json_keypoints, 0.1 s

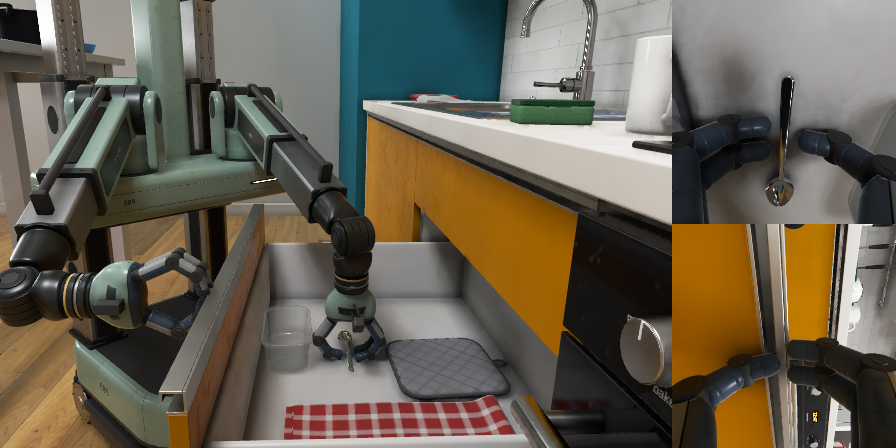R 578 -308 640, 71 71 0, 0 0 100, 4, tips 0 -12 131, 12 10 132, -12 10 132. L 574 -21 424, -8 7 -99, -67 -75 0, 20, tips 0 19 129, 12 -18 130, -12 -18 130. Camera 1109 -650 902, -65 72 -26, 74 67 1
{"right": {"points": [492.9, -392.6, 639.9, 577.9, -307.9, 627.9, 577.8, -307.9, 652.4], "thumb": [0.0, -11.6, 130.6], "index": [11.5, 10.0, 131.7], "middle": [-11.5, 10.0, 131.8]}, "left": {"points": [583.7, -29.2, 543.1, 561.0, -35.9, 423.7, 587.8, -5.9, 423.7], "thumb": [0.0, 19.5, 129.5], "index": [11.5, -17.7, 130.4], "middle": [-11.5, -18.0, 130.2]}}

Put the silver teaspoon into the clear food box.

{"right": {"points": [492.9, -392.8, 640.0, 577.9, -308.0, 630.4, 577.8, -308.0, 650.4], "thumb": [0.0, 3.5, 119.5], "index": [11.5, -4.0, 121.9], "middle": [-11.5, -4.9, 120.8]}, "left": {"points": [583.8, -29.1, 543.2, 563.9, -32.6, 423.8, 584.9, -9.0, 423.8], "thumb": [0.0, 14.4, 129.5], "index": [11.5, -13.2, 130.9], "middle": [-11.5, -13.0, 131.2]}}
